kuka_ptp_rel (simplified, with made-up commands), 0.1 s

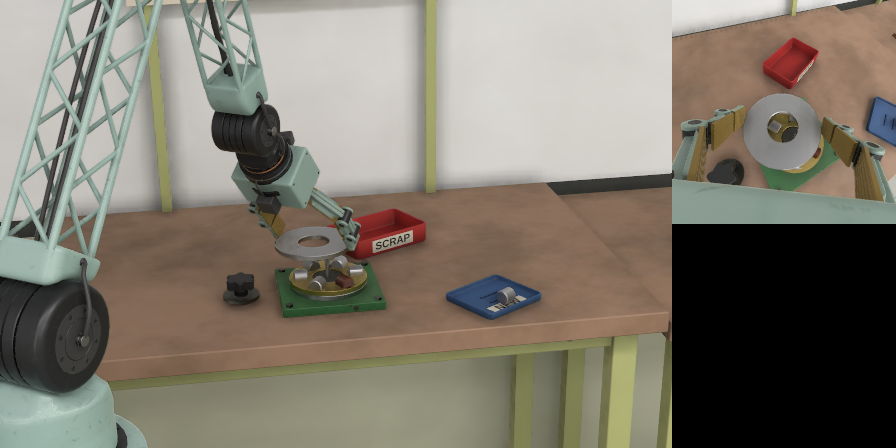R joints -4 28 134 1 -21 -1, 771 49 108, 63 4 -78, 6 -100 0, 144. Torso joints 226. Base. Camera -859 -988 871, 80 48 -36, 51 -86 -3

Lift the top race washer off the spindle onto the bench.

PTP_REL {A1 -1.48, A2 0.21, A3 -0.53, A4 -0.44, A5 0.37, A6 0.60}
GRIP(134.2)
